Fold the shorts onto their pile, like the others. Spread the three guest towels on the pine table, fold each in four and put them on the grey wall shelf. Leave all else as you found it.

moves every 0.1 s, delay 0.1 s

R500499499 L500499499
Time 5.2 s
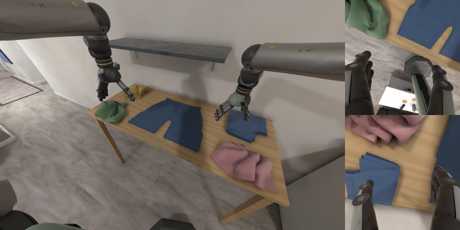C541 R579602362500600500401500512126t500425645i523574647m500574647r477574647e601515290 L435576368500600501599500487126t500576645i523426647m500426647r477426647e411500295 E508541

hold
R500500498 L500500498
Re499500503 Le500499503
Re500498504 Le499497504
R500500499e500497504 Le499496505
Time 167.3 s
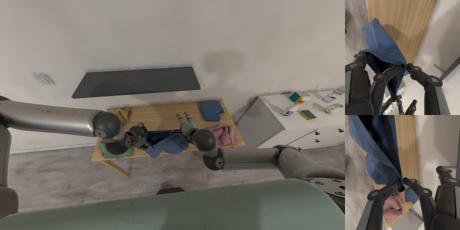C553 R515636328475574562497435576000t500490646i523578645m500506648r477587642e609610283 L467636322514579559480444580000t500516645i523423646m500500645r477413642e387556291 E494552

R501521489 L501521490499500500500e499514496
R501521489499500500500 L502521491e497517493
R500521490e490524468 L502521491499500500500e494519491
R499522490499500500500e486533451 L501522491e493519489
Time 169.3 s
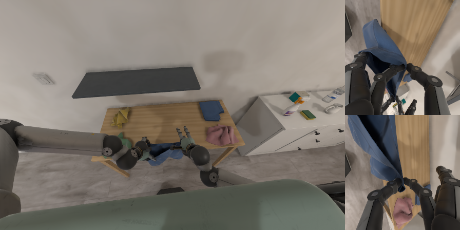C553 R516659321476576560496438578000t500490646i523578645m500506648r477587642e606626248 L468659315513581558480445581000t500516645i523423646m500500645r477413642e382573283 E494552

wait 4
L500500499
R500502498499500500500 L500503498499500500500
R500507498498500499500 L500507497498500500500
R501512497497500499500 L501511497497501500500
R500514496497500499500 L501515497496501500500
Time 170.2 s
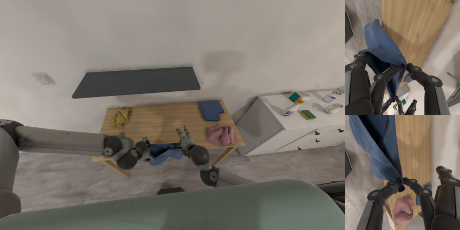C553 R516661321477578559496439579000t500490646i523578645m500506648r477587642e605627246 L468661315513582556480447582000t500516645i523423646m500500645r477413642e383574283 E494552

R500518495496500498500 L501519496495500500500
R500521496495500498500 L501521495495500500500
R500522495495500498500 L500522496495501500500
R501522495495500498500 L500522496495501500500
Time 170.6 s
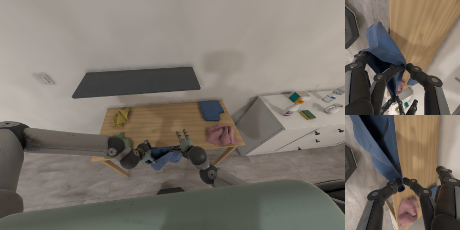C553 R516670320479582553494444583000t500490646i523578645m500506648r477587642e602629239 L468669314514585550480452586000t500516645i523423646m500499645r477413642e384577283 E494552

R501522495495500498500 L500522496494501500500e507505504
R500523495495500498500 L500523496494501500500e508506504
R501522496495500498500 L501522496495500500500e507508503
R501522496495500499500 L500522495495500500500
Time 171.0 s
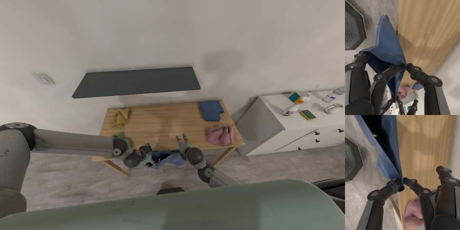C553 R516680318481586547493451587000t500490646i523578645m500506648r477587642e596631233 L469680313514589543482460590000t500516645i523423646m500499645r477413642e387580284 E494552

R500519496496500499500e488504493 L500519496495501500500
R500516496496500498500e492503499 L500516497496501500500
R501512497 L501512497497500500500
R501508498498500500500 L501509497498500500500
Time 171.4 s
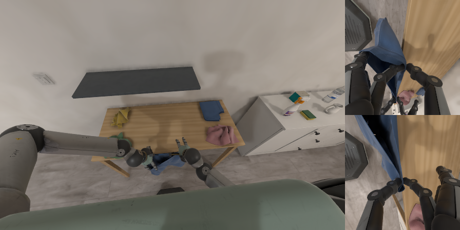C553 R516689316484590541491458590000t500490646i523578645m500506648r477587642e591633230 L469689311515592536482466592000t500516645i523423646m500499645r477413642e389583285 E494552

R500504499499500500500
hold
L500499499
R501499499
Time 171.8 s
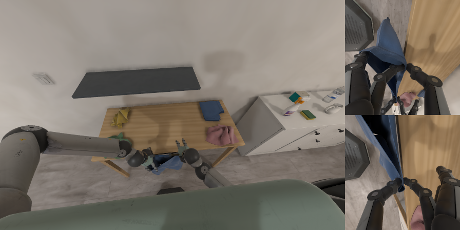C553 R516692316484591539491459591000t500490646i523578645m500506648r477587642e589633229 L469692310515593535482468593000t500516645i523423646m500499645r477413642e390584285 E494552

hold
L500499499
hold
hold
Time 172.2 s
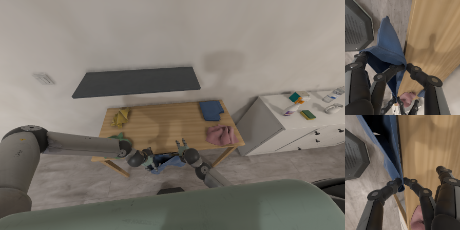C553 R516692316484591539491459591000t500490646i523578645m500506648r477587642e590633229 L469692310515593535482468593000t500516645i523423646m500499645r477413642e390584285 E494552

hold
hold
hold
hold
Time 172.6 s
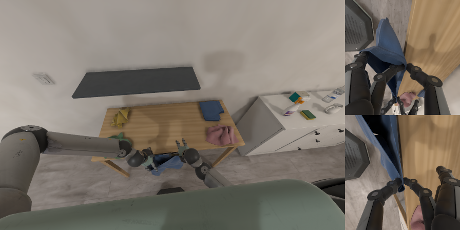C553 R516692316484591539491459591000t500490646i523578645m500506648r477587642e590633229 L469692310515593535482468593000t500516645i523423646m500499645r477413642e390584285 E494552

hold
hold
hold
hold
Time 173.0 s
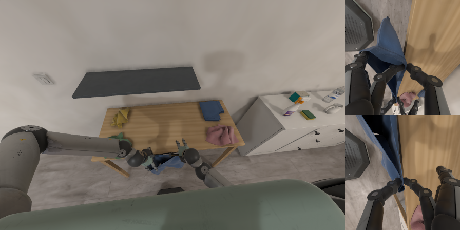C553 R516692316484591539491459591000t500490646i523578645m500506648r477587642e590633229 L469692311515593535482468593000t500516645i523423646m500499645r477413642e390584285 E494552

hold
hold
hold
hold
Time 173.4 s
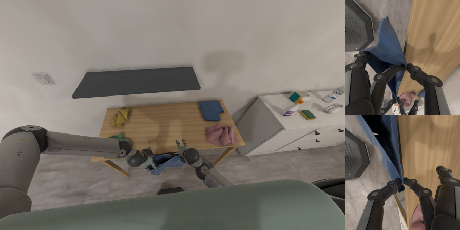C553 R516692316484591539491459591000t500490646i523578645m500506648r477587642e590633229 L469692311515593535482468593000t500516645i523423646m500499645r477413642e390584285 E494552

hold
hold
hold
hold
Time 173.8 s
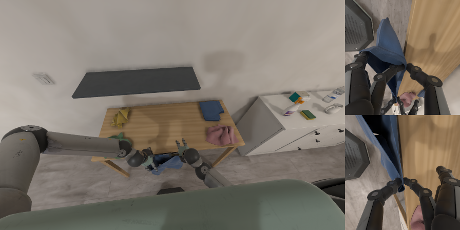C553 R516692316484591539491459591000t500490646i523578645m500506648r477587642e590633229 L469692310515593535482468593000t500516645i523423646m500499645r477413642e390584285 E494552

Le499504496
L501499499e494512487
Le491520478
Le491523474
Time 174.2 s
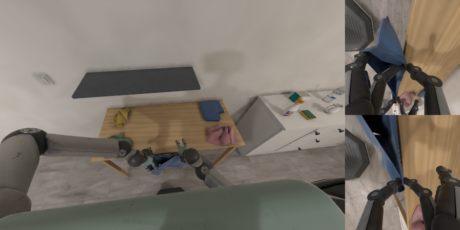C553 R516692316484591539491459591000t500490646i523578645m500506648r477587642e589633229 L469692310515593535482468593000t500516645i523423646m500499645r477413642e389587282 E494552

L500499499e493522474
Le495521475
L500499500e497521475
L501499500e499520475
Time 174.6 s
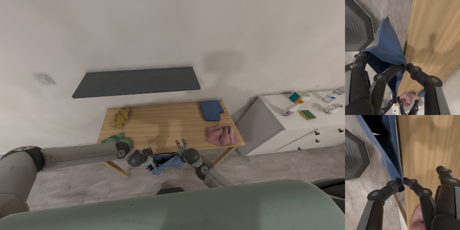C553 R516692316484591539491459591000t500490646i523578645m500506648r477587642e590633229 L469692310515593534482468593000t500516645i523423646m500499645r477413642e386597271 E494552

Le501520475
Le502520475
L501499499e503519475
L501498500e505519475
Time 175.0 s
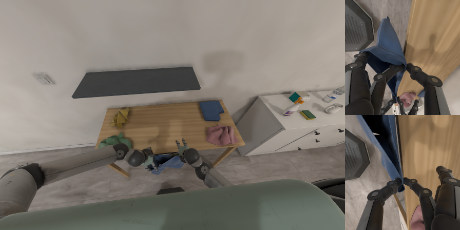C553 R516692316484591539491459591000t500490646i523578645m500506648r477587642e590633229 L469692310515593534482469593000t500516645i523423646m500499645r477413642e386606260 E494552

Le507519475
Le508519475
Le510518475
L501499500e512518474
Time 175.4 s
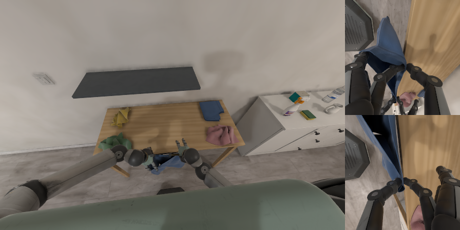C553 R516692316484591539491459591000t500490646i523578645m500506648r477587642e590633230 L469692311515593534482469593000t500516645i523423646m500499645r477413642e389614249 E494552

Le514518474
Le512514478
hold
hold
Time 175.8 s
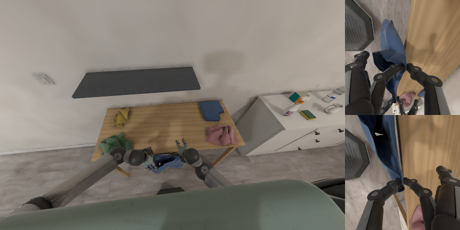C553 R516692316484591539491459591000t500490646i523578645m500506648r477587642e589633230 L469692311515593534482469593000t500516645i523423646m500499645r477413642e394621238 E494552

hold
L500499499
hold
hold
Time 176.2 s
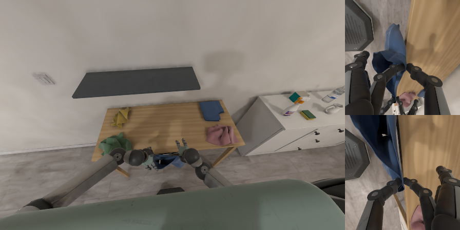C553 R516692316484591539491459591000t500490646i523578645m500506648r477587642e589633230 L469692311515593534482469593000t500516645i523423646m500499645r477413642e395622238 E494552

hold
hold
Le501503498
hold
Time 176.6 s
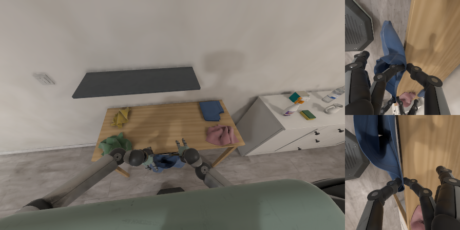C553 R516692316484591539491459591000t500490646i523578645m500506648r477587642e589633230 L469692311514593534482469593000t500516645i523423646m500499645r477413642e395622238 E494552

Re500506501 Le501506500
Re500508501 L500498499e501509501
Re501509501 Le502510501
R500498499e501509502 Le502511502
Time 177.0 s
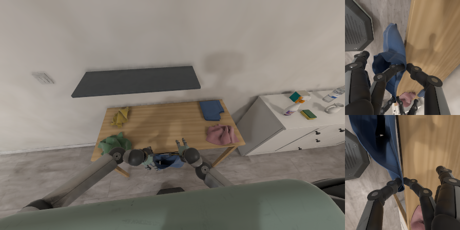C553 R516690316484591539491459591000t500490646i523578645m500506648r477587642e590633230 L469690311515593534482469593000t500516645i523423646m500499645r477413642e395622237 E494552

Re501511502 Le503512502
Re500512502 Le504514503
Re500513502 Le505515504
Re501513503 Le505516505
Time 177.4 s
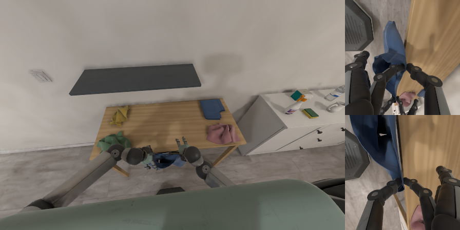C553 R516685316484591539491459591000t500490646i523578645m500506648r477587642e590633230 L469685311515593534482469593000t500516645i523423646m500499645r477413642e396623238 E494552

Re501514503 Le506517506
Re500514503 Le507517508
Re500515503 L500499500e507517510
Re500515504 Le506516512
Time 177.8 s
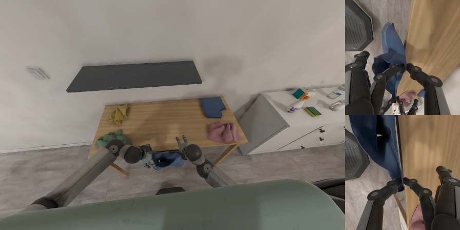C553 R516679316484591539491459591000t500490646i523578645m500506648r477587642e591633232 L469679311515593534481469593000t500516645i523423646m500499645r477413642e398624240 E494552

Re500515504 L500500499500500501500e504513515
Re500514504 Le495504523
Re499514503 Le485493531
Re499513503 Le482487533
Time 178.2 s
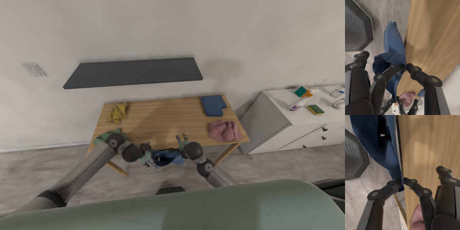C553 R516673316484591539491459591000t500490646i523578645m500506648r477587642e592633233 L469673311515593535482468593000t500516645i523423646m500499645r477413642e399622247 E494552

Re499513504 L499500499e484487529
Re499512503 Le488489524
Re498511502 Le492490521
Re498509502 Le494492517
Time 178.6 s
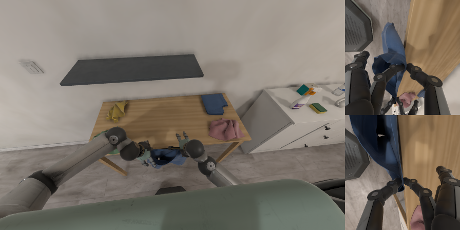C553 R516667316484591539491459591000t500490646i523578645m500506648r477587642e592633235 L469667311514593535482468593000t500516645i523423646m500499645r477413642e392612259 E494552

L500500499e495494512
R500500499 Le497496508
hold
hold
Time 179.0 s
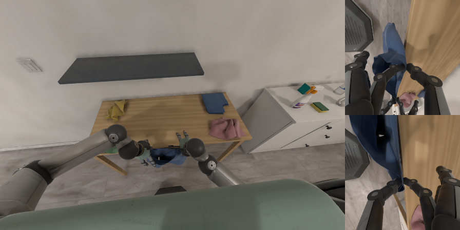C553 R516665316484591539491459591000t500490646i523578645m500506648r477587642e592633236 L469665311514593535482468593000t500516645i523423646m500499645r477413642e390606265 E494552

hold
hold
hold
hold
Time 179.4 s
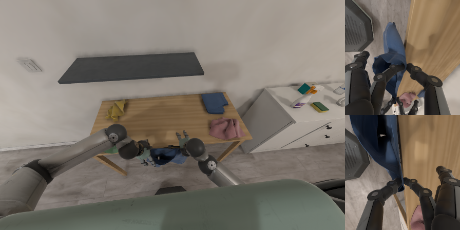C553 R516665316484591539491459591000t500490646i523578645m500506648r477587642e592633236 L469665311514593534482468593000t500516645i523423646m500499645r477413642e390606265 E494552

hold
R501499499 Le499499504
R503500499 L503500499500502501500
R506500500 L506500500500503502500e503495513
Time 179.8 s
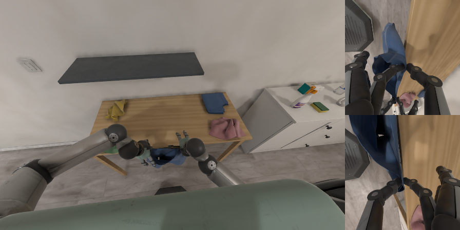C553 R516664316484591539491459591000t500490646i523578645m500506648r477587642e592633236 L469664311514593534482468593000t500516645i523423646m500499645r477413642e389606266 E494552

R509500501 L510500501500505502500e506491518
R511501501 L513501501500506503500e509491521
R514502501 L514502501500508504500e513490524
R515502502 L515502503500509505500e516489526
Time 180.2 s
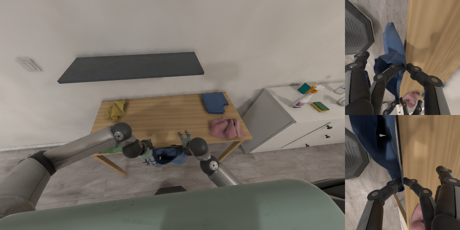C553 R520665317484591539491459591000t500490646i523578645m500506648r477587642e589633230 L473665311514593533489468594000t500516645i523423646m500499645r477413642e392603273 E494552

R515503503 L515502503500509505500e517490525
R514503504 L515502503500509505500e517490523
R512503504 L513503504500510505500e516488522
R511503505 L511503505500509505500e514486521
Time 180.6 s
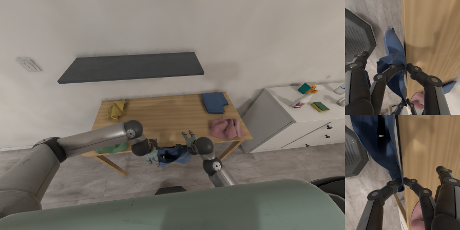C553 R526666318484591539491459591000t500490646i523578645m500506648r477587642e580634220 L478666313512594532503468595000t500516645i523423646m500499645r477413642e399598284 E494552

R510503506 L510503505500509505500e513485520
R508503505 L509503504500509505500e512485518
R506504505 L506503504500509505500e510484516
R505504505 L504503505500509504500e509484513
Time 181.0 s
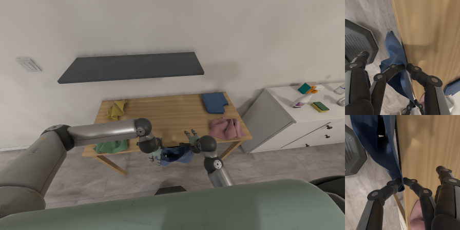C553 R530668321484591539491459591000t500490646i523578645m500506648r477587642e571635216 L484668315508595530521469593000t500516645i523423646m500499645r477413642e405592292 E494552

R503503507 L502503507499507503500e507487510
R501503509499500499500 L501503509499504503500e506489509
R500504513 L500504513499502502500e507487509
R500504517499500500500 L501505516498502502500e507485510
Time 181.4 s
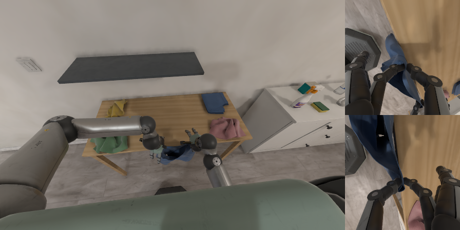C553 R532670325485591539491460591000t500490646i523578645m500506648r477587642e566635218 L485670319506596529532471590000t500516645i523423646m500499645r477413642e409586298 E494552

R499504520498500500500 L500504520498502502500e506489508
R499504522 L498504522499502502500e505494505
R499505524499500499500 L498505525499502502500
R498505525499500499500 L498504526499502502500
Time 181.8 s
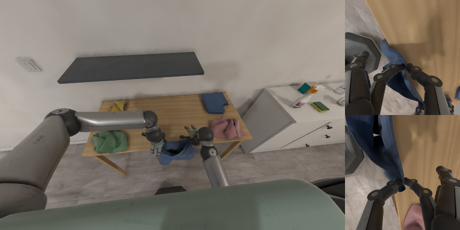C553 R531672332485592537491462592000t500490646i523578645m500506648r477587642e560637226 L484672326504596526535474590000t500516645i523423646m500499645r477413642e412581301 E494552

R498504525 L498503524499502502500
R498503522 L499503521
R499502516500500500500 L499503516500501501500
R499501510 L498501511
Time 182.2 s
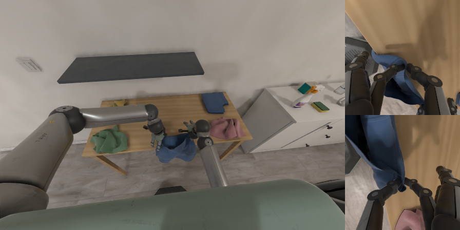C553 R530675344486592535490463593000t500490646i523578645m500506648r477587642e557638237 L483675338502597524538477589000t500516645i523423646m500499645r477413642e415580302 E494552

R499500505 L499500505
L500499501
hold
hold
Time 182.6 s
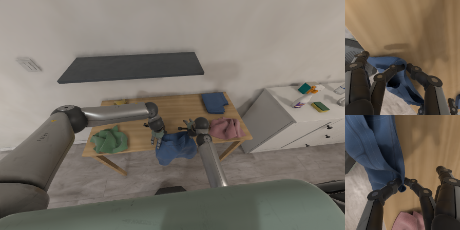C553 R530675348486593535490464593000t500490646i523578645m500506648r477587642e556638240 L483675342502597524539477589000t500516645i523423646m500499645r477413642e416580303 E494552

hold
hold
hold
hold
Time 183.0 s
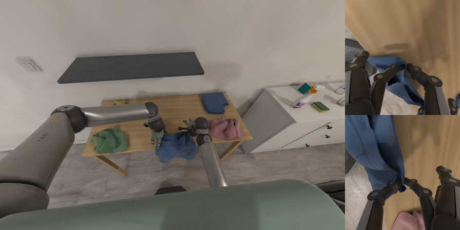C553 R530675348486593535490463593000t500490646i523578645m500506648r477587642e555638240 L483675342502597524539477589000t500516645i523423646m500499645r477413642e416580303 E494552

hold
hold
hold
hold
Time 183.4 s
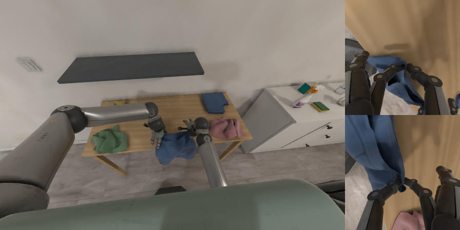C553 R530675348486593535490463593000t500490646i523578645m500506648r477587642e556638240 L483675342502597524539477589000t500516645i523423646m500499645r477413642e416580303 E494552

hold
hold
hold
R500499499499500500500 B502500500
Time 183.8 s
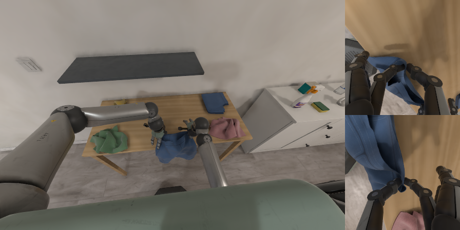C553 R530675348486593535490463593000t500490646i523578645m500506648r477587642e556638240 L483675342502597524539477589000t500516645i523423646m500499645r477413642e416580303 E494552

B511500500
B525500501
B536500501
L500502504499500500500 B543500501
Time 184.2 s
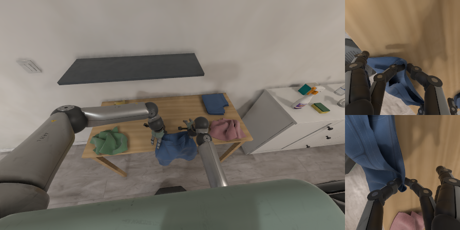C552 R529675349486593535490464593000t500490646i523578645m500506648r477587642e555638243 L483675343501597525539477589000t500516645i523423646m500499645r477413642e415580306 E494552

L500501502 B544500501
B539500501
B530500501
B517500500
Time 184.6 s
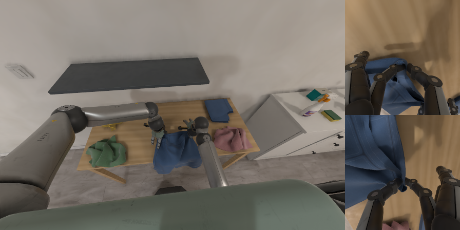C553 R530676347486593534490465593000t500490646i523578645m500506648r477587642e555638239 L483676341502597523539478589000t500516645i523423646m500499645r477413642e416580301 E494552

hold
R501498497501500500500
hold
hold
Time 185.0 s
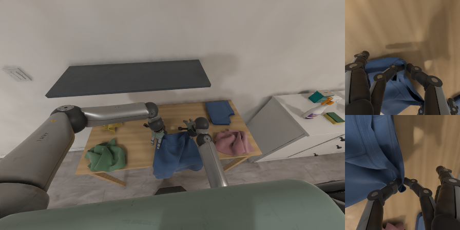C553 R530675347486593535490464593000t500490646i523578645m500506648r477587642e556638239 L483675341502597524539477589000t500516645i523423646m500499645r477413642e416580303 E494552

R499501502
hold
hold
hold
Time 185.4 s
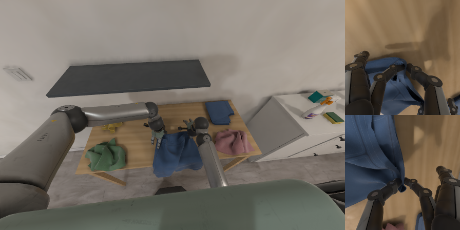C553 R530676348486593534490464593000t500490646i523578645m500506648r477587642e556638240 L483675342501597524539478589000t500516645i523423646m500499645r477413642e416580302 E494552

hold
hold
hold
hold
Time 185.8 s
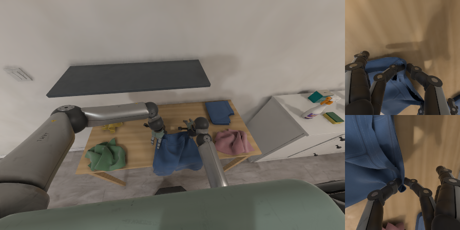C553 R530675348486593535490464593000t500490646i523578645m500506648r477587642e556638240 L483675342501597524539477589000t500516645i523423646m500499645r477413642e416580303 E494552

hold
hold
L500506499496498497500
L499513500492496495500
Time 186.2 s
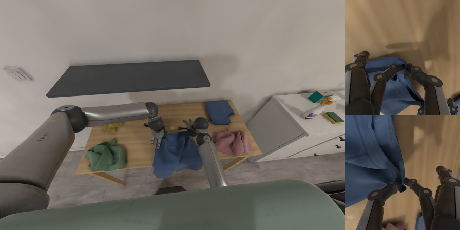C553 R530675348486593535490464593000t500490646i523578645m500506648r477587642e556638240 L483675342501597524539477589000t500516645i523423646m500499645r477413642e416580303 E494552

L498516501491495494500
L499514501491496494500
L499508499
L500502499498499499500
